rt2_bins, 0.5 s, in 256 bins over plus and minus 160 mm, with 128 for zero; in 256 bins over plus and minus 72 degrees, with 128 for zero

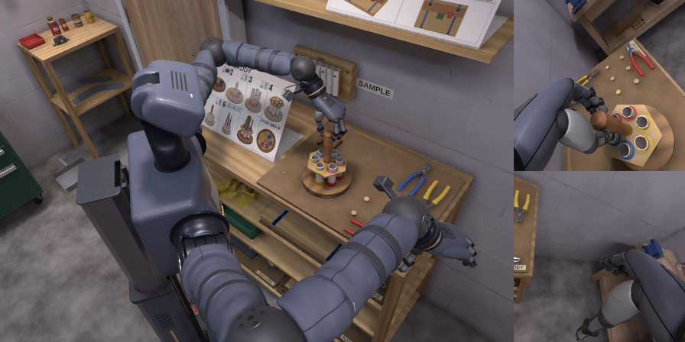R 504 -329 306, 0 0 -100, 100 0 0, 96, tips 15 -12 123, 21 106 124, 4 106 125, -13 107 122, -28 104 102. L 511 197 218, 0 0 -100, -58 81 0, 24, tips 16 -26 124, 24 -64 125, 6 -65 125, -10 -41 56, -22 -42 51. Base. Camera 113 -656 1004, 13 70 -70, 96 -27 -9

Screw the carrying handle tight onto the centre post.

0 128 128 128 128 128 128 0 128 128 128 128 128 128 128 128 128 128 128 128 128 128 128 128 128 129 128 129 52 232 128 134 130 129 125 129 128 125 129 128 128 128 128 128 128 128 128 128
